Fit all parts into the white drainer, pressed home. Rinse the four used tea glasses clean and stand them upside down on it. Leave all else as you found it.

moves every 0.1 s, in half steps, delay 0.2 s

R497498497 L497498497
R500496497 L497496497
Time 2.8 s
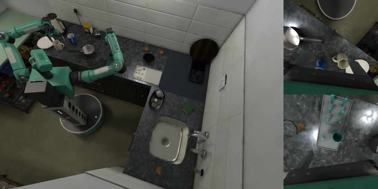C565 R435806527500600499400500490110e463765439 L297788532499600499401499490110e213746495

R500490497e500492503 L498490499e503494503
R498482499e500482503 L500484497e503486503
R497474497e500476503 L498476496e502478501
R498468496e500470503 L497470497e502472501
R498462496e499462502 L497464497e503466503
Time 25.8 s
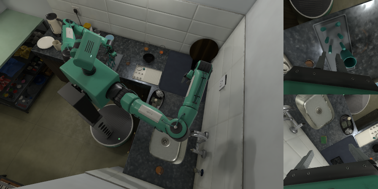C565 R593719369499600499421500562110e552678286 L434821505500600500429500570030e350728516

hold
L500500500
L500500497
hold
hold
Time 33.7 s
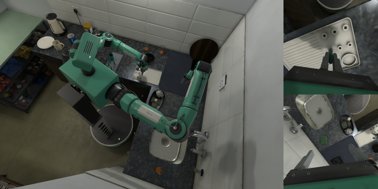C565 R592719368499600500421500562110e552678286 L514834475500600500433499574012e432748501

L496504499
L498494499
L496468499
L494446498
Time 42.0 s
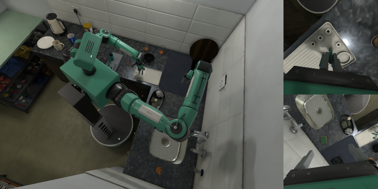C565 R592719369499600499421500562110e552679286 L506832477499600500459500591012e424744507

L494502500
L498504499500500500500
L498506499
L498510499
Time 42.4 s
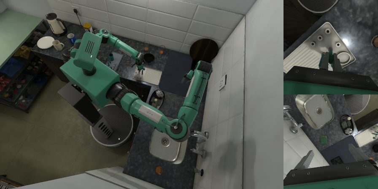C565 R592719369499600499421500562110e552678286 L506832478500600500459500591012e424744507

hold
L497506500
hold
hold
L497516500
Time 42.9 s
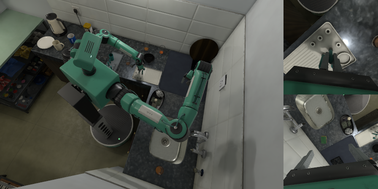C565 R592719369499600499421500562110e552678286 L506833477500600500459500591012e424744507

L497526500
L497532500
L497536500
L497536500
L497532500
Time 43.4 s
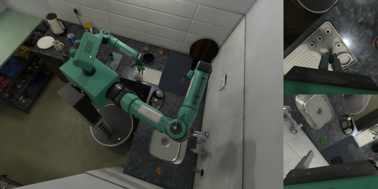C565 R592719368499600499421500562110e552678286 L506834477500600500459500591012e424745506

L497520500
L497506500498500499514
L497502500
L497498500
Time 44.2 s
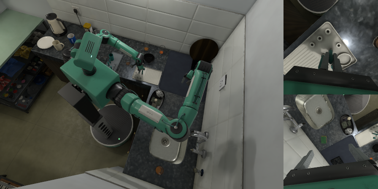C565 R593719369499600499421500562110e552678286 L506833478500600500459500591016e424744507

L428462507
L407488510
L396500511
L397500509
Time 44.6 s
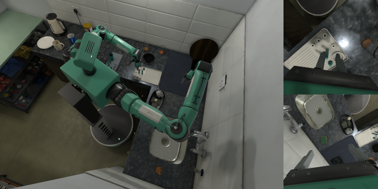C565 R593719369499600499421500562110e552679286 L497821478500600500458500591030e415737513

L397500509
L397500509
L397500509
L399500511
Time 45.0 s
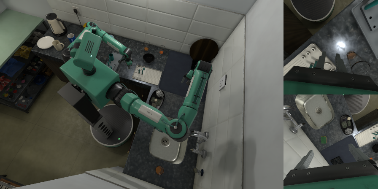C565 R592719369499600499421500562110e552679286 L475821481500600500459500591030e395735518

L399500511e409482501
L396500511
L399500511
L403500509
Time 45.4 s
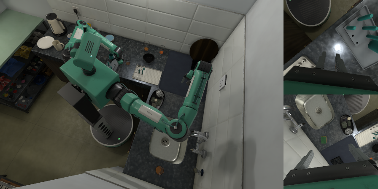C565 R592719369499600499421500562110e552679286 L452821483500600500458500591030e374732519

L420500508
L442500506
L471500504
L490500499
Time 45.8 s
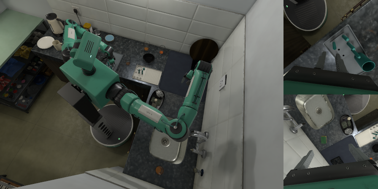C565 R592719369499600499421500562110e552679286 L432821485500600500458500591030e353729516

hold
hold
hold
hold
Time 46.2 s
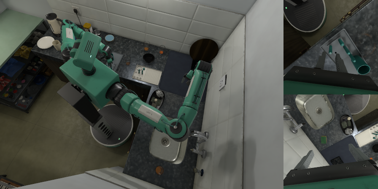C565 R592719369499600499421500562110e552678286 L428821486500600500459500591030e349729515

hold
hold
hold
L501528498
L501554498
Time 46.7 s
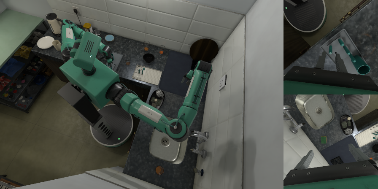C565 R592719369499600499421500562110e552679286 L428821485500600500459500591030e349729515

L500560500
L500552500501500498500
L498532499
hold
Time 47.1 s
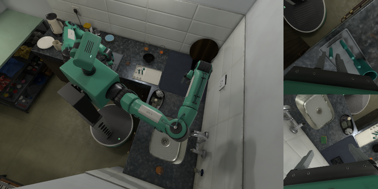C565 R592719369499600499421500562110e552679286 L429831485500600499459500591030e352734515

hold
L496498499500500500470
hold
hold
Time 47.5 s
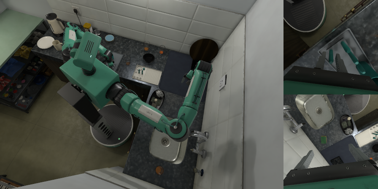C565 R592719369499600499421500562110e552679286 L429835485500600500459500591030e353736515

hold
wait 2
L498494499
L498470499e497482503
L504448498e498470506
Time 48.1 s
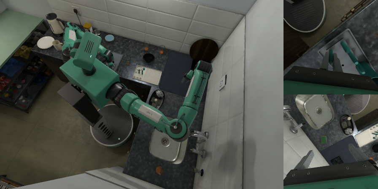C565 R592719369499600499421500562110e552679286 L429835485500600500459500591012e353736515

L530442489
L562452480
L588472470
L601490468
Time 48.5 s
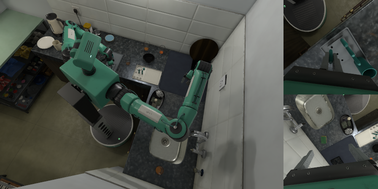C565 R592719369499600499421500562110e552679286 L432826485500600500458500591012e354731516

L605498466
L602500466
L601498465
L601496465e611508487
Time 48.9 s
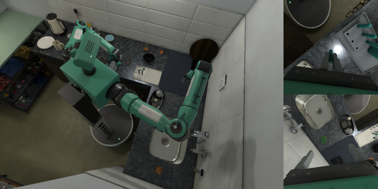C565 R593720369499600499421500562110e552679286 L453822478499600500458500591012e377735519

L600498467
L603498469
L602498466
L602498466
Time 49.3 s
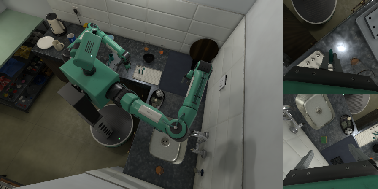C565 R592719369499600499421500562110e552679286 L476822471499600500459500591012e402737516

L601498468
L595502468
L565522476
L534538487
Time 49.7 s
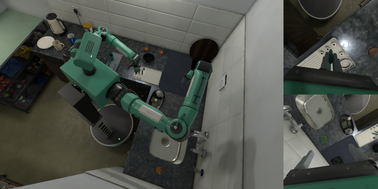C565 R593719369499600499421500562110e552678286 L500822464499600500458500591012e423740508

L510528498
L500508500
hold
hold
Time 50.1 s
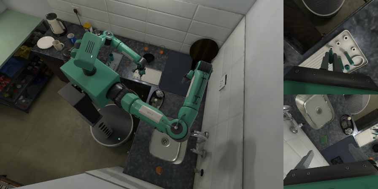C565 R593719369499600499421500562110e552678286 L510828460500600500459500591012e432744502

L497506500
L496514502
L494514500
L494510500
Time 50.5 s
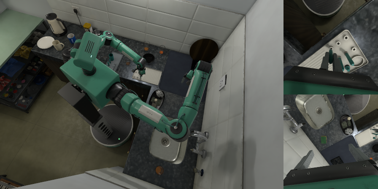C565 R592719369499600499421500562110e552678286 L510829460500600500459500591012e432745502

L494506500
L496502499
L497502497
L500502497
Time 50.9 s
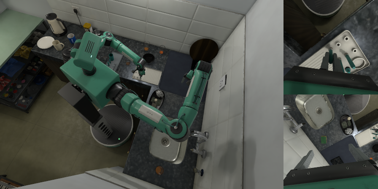C565 R592719369499600499421500562110e552678286 L510832461500600500459500591012e432746501

L500502500
L499502504
L495500503
L492500501
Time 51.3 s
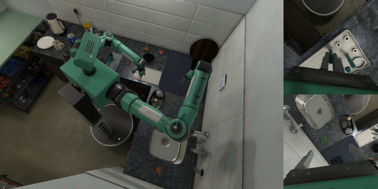C565 R592719369499600499421500562110e552678286 L510832460500600500459500591012e432746501

L494502498
L497502497
L498506499
L498510499
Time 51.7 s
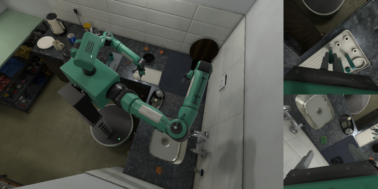C565 R593719369499600499421500562110e552678286 L510832461501600500459500591012e432746502

hold
hold
hold
L496516499
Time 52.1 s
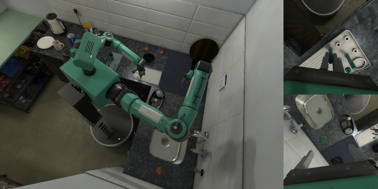C565 R592719369499600499421500562110e552678286 L510833461500600500459500591012e432747501

L496526499
L497532500
L497540500
L496534499
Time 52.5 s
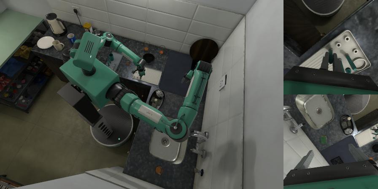C565 R592719368499600499421500562110e552678286 L510834461500600500459500591012e432747501

L496532499
L496518499
L496504499498500499514
L496502499
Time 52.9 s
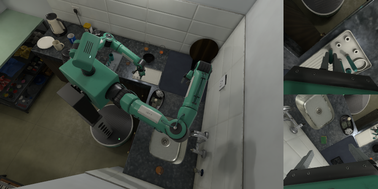C565 R592719368499600499421500562110e552678286 L510834461500600501459499591012e433748500

L496496499
L494468498
L492444501500500500504
L473438513
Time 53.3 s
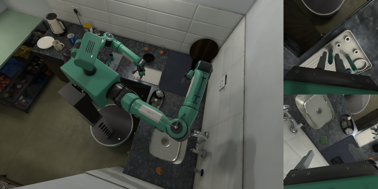C565 R593719369499600499421500562110e552678286 L510834461500600500459500591026e432748501

L450444528
L424466540
L406488551500498500500
L399500553
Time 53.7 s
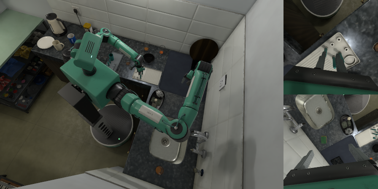C565 R593719369499600499421500562110e552678286 L503822465500600500459500591030e426740507

L400500552
L403498552500498500500
L402500553
L403500552
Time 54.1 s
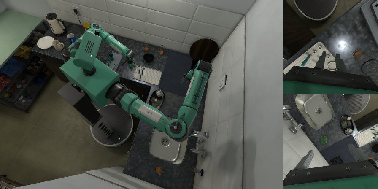C565 R592719369499600499421500562110e552678286 L481821477501600500458500591030e405737516

L401500555499498502500
L402500553
L400500552502498501500
L400500552
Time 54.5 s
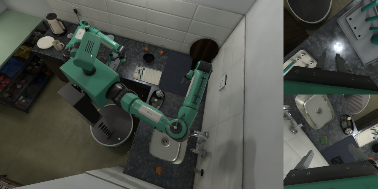C565 R592719369499600499421500562110e552679286 L460821488500600499456501590030e381734519

L402500553500498500500
L404500554500498500500
L406500551e410476476
L421498543
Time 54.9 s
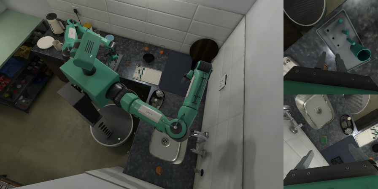C565 R592719369499600499421500562110e552679286 L438821500500600500455500589030e357730517

L446498530500498500500
L470500514
hold
hold
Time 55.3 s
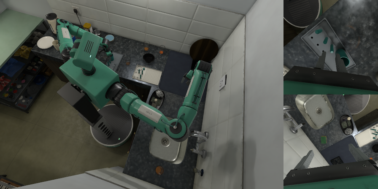C565 R592719369499600499421500562110e552679286 L423821508501600500454501589030e340726512

hold
hold
hold
L497526500
L498554499
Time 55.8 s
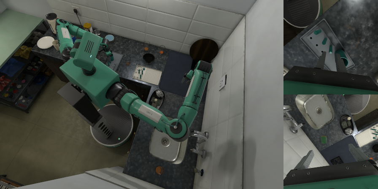C565 R592719369499600499421500562110e552678286 L423822508500600500454500589030e339726512

L498562499
L498552499
L496530499
hold
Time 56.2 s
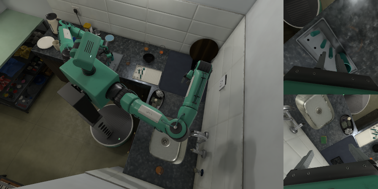C565 R592719369499600499421500562110e552678286 L423831508500600500454500589030e342730512

hold
L498498499500500500470
hold
hold
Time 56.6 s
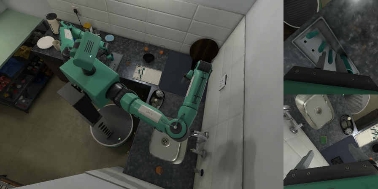C565 R592719369499600499421500562110e552679286 L423835508500600500454500589030e343731513

hold
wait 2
L498494499
L498474499
L501448498
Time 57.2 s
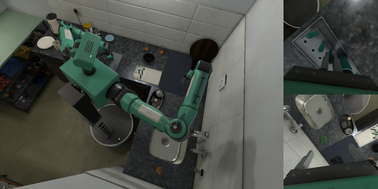C565 R592719369499600499421500562110e552679286 L423835508500600500454500589012e343731513

L505424497e492466501
L518414492
L549442479500502500500
L581476467
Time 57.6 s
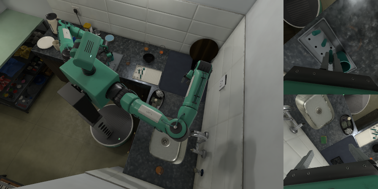C565 R592719369499600499421500562110e552679286 L424824508500600500454500589012e341727512

L599496461500502500500
L599500461500502500500
L596498461500502500500
L595496460e610512513
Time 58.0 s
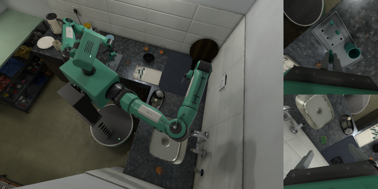C565 R592719369499600499421500562110e552678286 L439817502500600500455500589012e355727517

L595498460501502498500e610508507
L596498461
L598498463498502499500
L598498463498502499500
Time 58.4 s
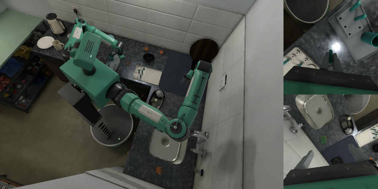C565 R592719369499600499421500562110e552679286 L461817494500600500456500590012e378729520

L595498463
L592500463501504498500
L577518468
L558538476
